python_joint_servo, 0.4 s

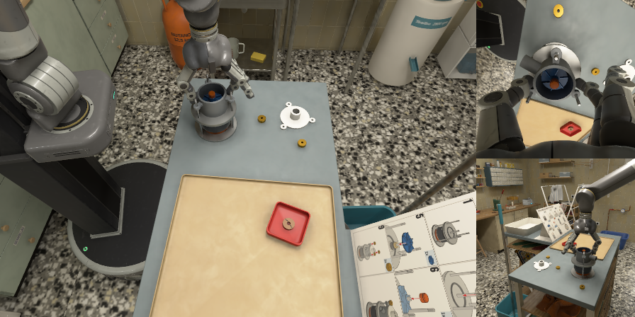R joints 25 3 21 118 -20 70 -29, 475 -31 1002, 0 0 -100, 99 12 0, 77, tips 0 -54 176, 30 103 174, 0 47 178, -30 97 176. Torso joints 676. Camera 476 -603 1563, 6 53 -85, 99 -14 -2
arm.servo_j([0.439, 0.051, 0.373, 2.060, -0.355, 1.215, -0.510])
arm.gripper.move(0.077)
arm.move_thumb(0.000, -0.054, 0.176)
arm.move_index(0.030, 0.103, 0.174)
arm.move_middle(0.000, 0.047, 0.178)
arm.move_ring(-0.030, 0.097, 0.176)
torso.move(0.676)

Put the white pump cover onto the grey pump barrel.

arm.servo_j([0.439, 0.051, 0.373, 2.061, -0.354, 1.213, -0.510])
arm.gripper.move(0.101)
arm.move_thumb(0.000, -0.063, 0.176)
arm.move_index(0.030, 0.117, 0.163)
arm.move_middle(0.000, 0.061, 0.178)
arm.move_ring(-0.030, 0.120, 0.161)
